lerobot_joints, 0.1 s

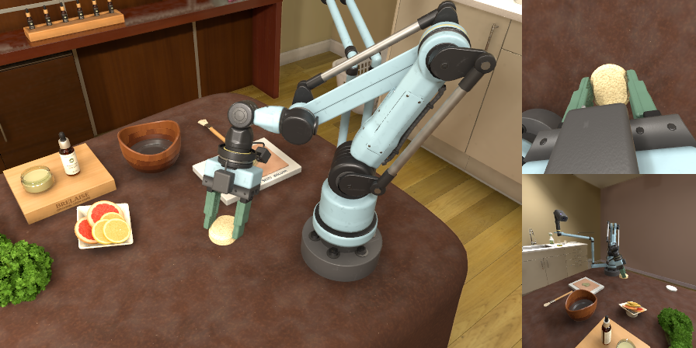R joints 15 -23 128 24 86 -81, 230 29 92, 16 37 -91, 91 -41 0, 50. Camera 147 644 702, 2 -79 -62, -100 -3 1
{"j1.pos": 14.7, "j2.pos": -22.7, "j3.pos": 127.9, "j4.pos": 23.8, "j5.pos": 86.3, "j6.pos": -81.3, "grip.pos": 53}

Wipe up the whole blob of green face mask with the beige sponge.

{"j1.pos": 19.2, "j2.pos": -21.8, "j3.pos": 128.6, "j4.pos": 23.4, "j5.pos": 83.9, "j6.pos": -75.8, "grip.pos": 52}
